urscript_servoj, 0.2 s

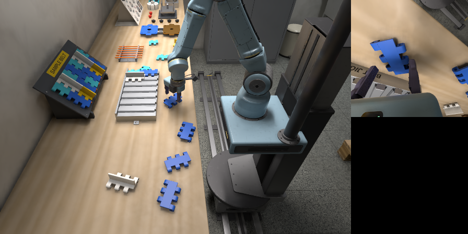R joints 19 26 15 136 -25 23 -36, 404 -38 42, 0 0 -100, -69 72 0, 72. Torso joints 485. Base. Camera 414 838 738, 0 -73 -68, -100 0 -1
servoj([0.3253, 0.4480, 0.2601, 2.3792, -0.4384, 0.4042, -0.6360])
rq_move(0)
set_torso([0.485])
set_base([0.000, 0.000, 0.0000])

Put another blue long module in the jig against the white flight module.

servoj([0.2931, 0.4898, 0.2204, 2.3869, -0.4519, 0.3435, -0.5947])
